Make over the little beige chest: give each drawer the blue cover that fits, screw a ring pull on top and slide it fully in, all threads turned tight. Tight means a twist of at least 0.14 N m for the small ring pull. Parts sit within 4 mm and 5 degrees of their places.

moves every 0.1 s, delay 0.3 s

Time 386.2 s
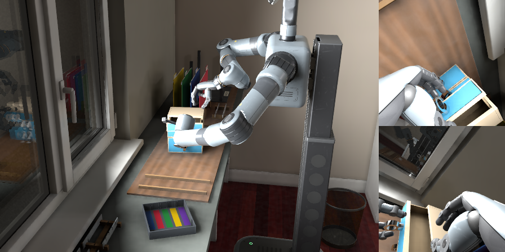C522 R511677747478597513417475550024t517526623i525567625m506567624r487540566e547630817 L492703730504499600504400499055t517489624i527418625m506417624r487460566e539653613

L501491487495501500500
L502484496491501500500
L502480503489501499500
L503481505490501499500
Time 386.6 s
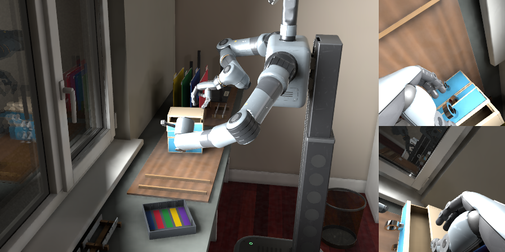C522 R511677746478597513417475550024t517526623i525567625m506567624r487540566e547630817 L492701719505503600504400503055t517489624i527418625m506417624r487460566e544648607

L502488504
L501496501498500500500
hold
hold
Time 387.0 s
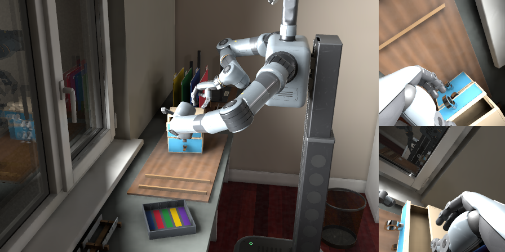C522 R511677747478597513417475550024t517526623i525567625m506567624r487540566e547630817 L492694720505515599504401515055t517489624i527418625m506417624r487460566e537638606

L500500508
L501499516
L502499518e489500509
L502499516
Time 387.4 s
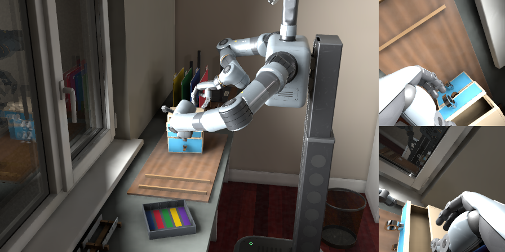C522 R511677746478597513417475550024t517526623i525567625m506567624r487540566e547630817 L493694720505516599504401516055t517489624i527418625m506417624r487460566e537637606

L502500515
L502500516m500499501
L502500517m500498501
L502500517m500497501
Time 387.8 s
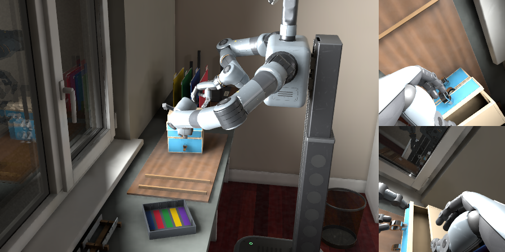C522 R511677747478597513417475550024t517526623i525567625m506567624r487540566e547630817 L493694728505516599504401516055t517489624i527418625m506419624r487460566e533638610

L502501517
L502500515
L502500512i500499500
L502500509
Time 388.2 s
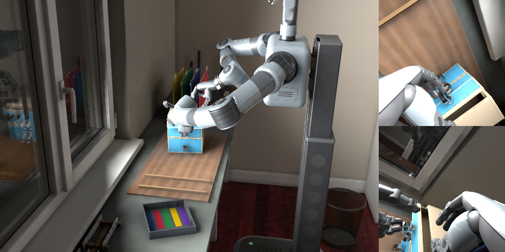C522 R511677747478597513417475550024t517526623i525567625m506567624r487540566e547630817 L493694736505516599504401516055t517489624i527418625m506418625r487460566e528640616

L502500507i500498500
L502500506
L502501504
L502501502i500498500
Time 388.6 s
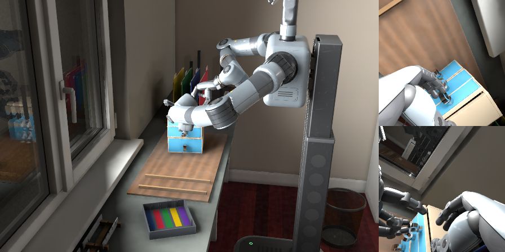C522 R511677747478597513417475550024t517526623i525567625m506567624r487540566e547630817 L494694739505516599504401516055t517489624i527419625m506417625r487460566e527641618

hold
Li500497500
L502500500t500503500i501495500m500497500
L502500494i501494500m500496500
L501500486t500502500i501494500
L500497479m500499500
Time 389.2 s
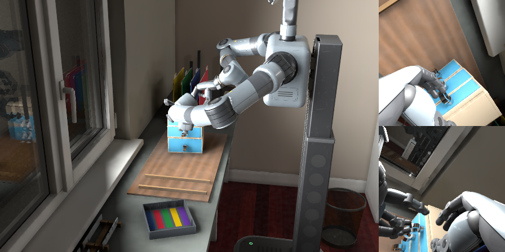C522 R511677746478597513417475550024t517526623i525567625m506567624r487540566e547630817 L494694740505516599504401516055t517489624i527418625m506417625r487460566e526641619

L498491476i500501500m500501500
L498484477
L498477480i500502500
L499478485
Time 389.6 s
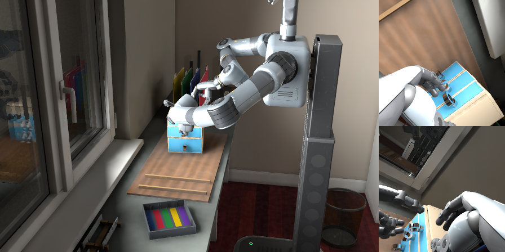C522 R511677747478597513417475550024t517526623i525567625m506567624r487540566e547630817 L494693735505516599504401516062t517491624i527412625m506414625r487460566e529640615

L499483489i500501500
L499491494
hold
L500500500
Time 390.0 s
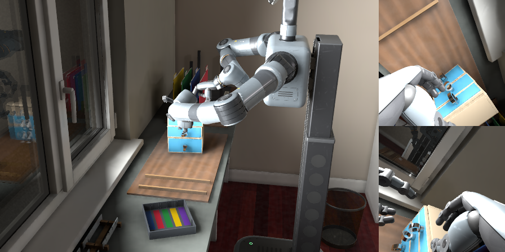C522 R511677747478597513417475550024t517526623i525567625m506567624r487540566e547630817 L493684726505516599504401516061t517491624i527414625m506415625r487460566e534632607

hold
hold
hold
hold
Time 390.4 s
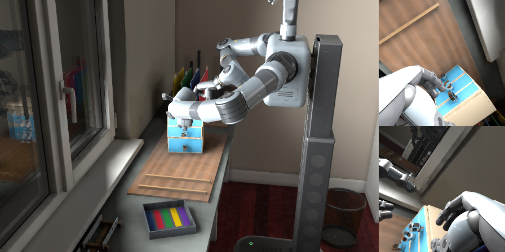C522 R511677747478597513417475550024t517526623i525567625m506567624r487540566e547630817 L493683725505516599504401516060t517491624i527415625m506415625r487460566e534632607

hold
hold
hold
hold
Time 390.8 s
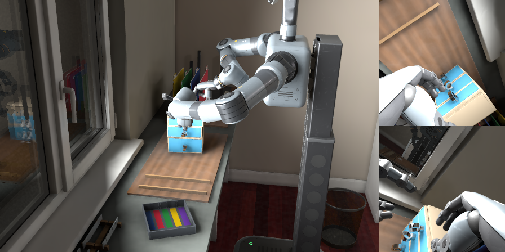C522 R511677747478597513417475550024t517526623i525567625m506567624r487540566e547630817 L493683725505516599504401516060t517491624i527415625m506415625r487460566e534632607

hold
hold
hold
hold
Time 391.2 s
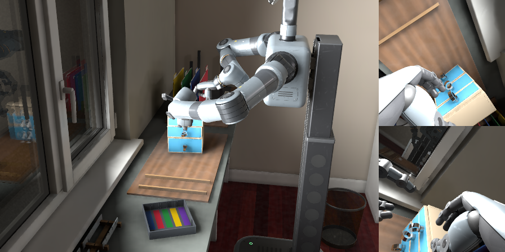C522 R511677747478597513417475550024t517526623i525567625m506567624r487540566e547630817 L493683725505516599504401516060t517491624i527415625m506415625r487460566e534632607

done
